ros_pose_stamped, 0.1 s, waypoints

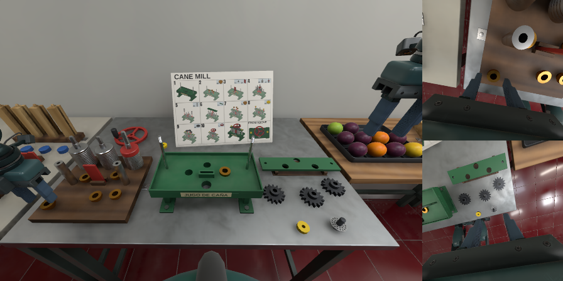R 387 -347 251, 0 0 -100, -4 -100 0, 47. L 366 455 46, -1 0 -100, 0 -100 0, 47. Base. Head 0 38. Camera 116 0 432, 79 0 -61, 0 -100 0
right_pose: {position: {x: 0.3868, y: -0.3466, z: 0.2510}, orientation: {x: -1.000, y: 0.019, z: 0.000, w: 0.001}}
right_gripper: {position: 0.0470}
left_pose: {position: {x: 0.3662, y: 0.4549, z: 0.0458}, orientation: {x: 1.000, y: -0.003, z: -0.003, w: 0.001}}
left_gripper: {position: 0.0471}
base: {forward: 0.0000, left: 0.0000, turn_left: 0.000}
head: {pan: 0.002, tilt: 0.660}

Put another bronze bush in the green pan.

right_pose: {position: {x: 0.3867, y: -0.3461, z: 0.2501}, orientation: {x: -1.000, y: 0.019, z: 0.000, w: 0.000}}
left_pose: {position: {x: 0.3662, y: 0.4529, z: 0.0338}, orientation: {x: 1.000, y: -0.004, z: -0.003, w: 0.002}}
head: {pan: 0.000, tilt: 0.660}
